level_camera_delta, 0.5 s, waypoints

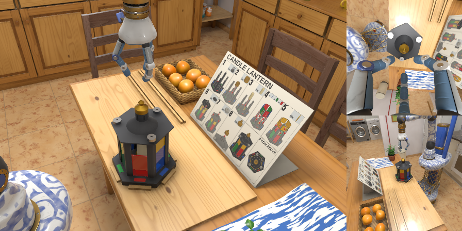R -79 393 696, 0 100 1, 100 0 7, 48, tips 0 -32 147, 28 16 147, -28 16 147. Base. Camera 763, 2 61 79, 100 -3 0

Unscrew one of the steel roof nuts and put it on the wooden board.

R512525472500561500486t500508500i494496500m507496500
